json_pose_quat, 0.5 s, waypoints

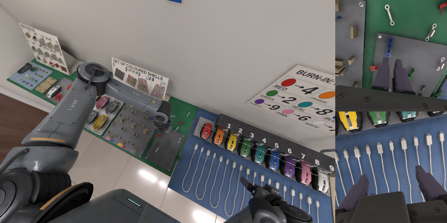R 296 -403 147, 34 0 -94, 0 -100 0, 94. L 368 128 55, -1 0 -100, -1 -100 0, 12. Base. Head 25 66. Camera 214 25 795, 37 17 -91, 42 -91 0
{"right": {"position": [0.296, -0.403, 0.147], "rotation": [0.002, -0.985, -0.002, -0.174], "gripper": 0.094}, "left": {"position": [0.368, 0.128, 0.055], "rotation": [0.000, -1.000, 0.005, 0.003], "gripper": 0.012}, "base": [0.000, 0.000, 0.000], "head": [0.436, 1.150]}

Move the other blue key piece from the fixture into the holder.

{"left": {"position": [0.389, 0.186, 0.067], "rotation": [0.001, -0.968, 0.251, 0.002], "gripper": 0.023}, "head": [0.434, 1.151]}
